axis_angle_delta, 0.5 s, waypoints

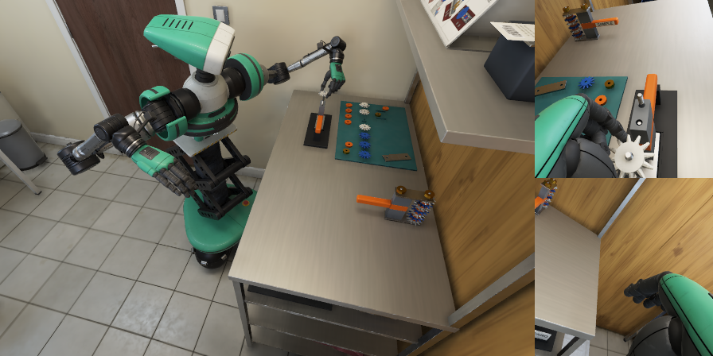R 416 -366 252, 30 9 -95, 92 25 31, 96, tips 15 -12 123, 21 106 124, 4 106 125, -13 107 122, -28 104 102. L 326 487 158, -20 -32 -93, -87 49 2, 29, tips 15 -14 125, 15 -72 126, 6 -44 67, -10 -41 60, -22 -41 54. Base. Camera 961 -575 815, -49 50 -71, 73 69 -1

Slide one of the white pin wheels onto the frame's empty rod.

right position: 0.0 0.0 0.0
left position: -0.1 0.2 -8.6; rotation: 0.18 -0.65 0.74 0.7; gripper: 1.3; thumb: 0.0 -0.7 0.0; index: 0.1 0.6 -0.1; middle: 0.0 0.0 0.0; ring: 0.0 0.0 0.0; little: 0.0 0.0 0.0
base: 0.0 0.0 0.0
